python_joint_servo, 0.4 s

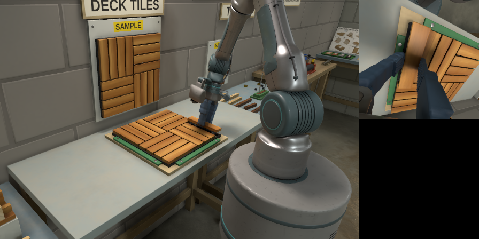R joints 29 30 123 25 39 -51, 419 -142 63, 0 31 -95, -1 95 31, 34. Torso joints 196. Base. Camera -194 740 582, 58 -69 -43, -75 -66 5
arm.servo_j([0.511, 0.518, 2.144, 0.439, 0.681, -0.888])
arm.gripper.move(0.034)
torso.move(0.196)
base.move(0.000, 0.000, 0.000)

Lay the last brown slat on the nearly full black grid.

arm.servo_j([0.521, 0.554, 2.152, 0.483, 0.644, -0.938])
arm.gripper.move(0.028)
